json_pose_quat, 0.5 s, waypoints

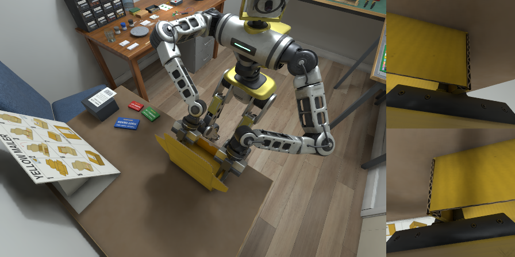R 525 32 26, 61 2 -79, -11 99 -5, 10. L 501 242 24, 61 6 -79, -10 100 0, 9. Base. Camera 724 314 691, -41 -39 -83, -70 72 1
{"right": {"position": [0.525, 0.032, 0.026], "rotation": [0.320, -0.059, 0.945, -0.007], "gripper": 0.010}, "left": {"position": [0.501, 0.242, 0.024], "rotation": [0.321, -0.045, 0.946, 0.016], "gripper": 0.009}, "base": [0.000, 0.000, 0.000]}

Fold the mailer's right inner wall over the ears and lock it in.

{"right": {"position": [0.529, 0.030, 0.009], "rotation": [0.328, -0.057, 0.943, -0.026], "gripper": 0.025}, "left": {"position": [0.501, 0.240, 0.023], "rotation": [0.325, -0.036, 0.945, 0.013], "gripper": 0.000}}
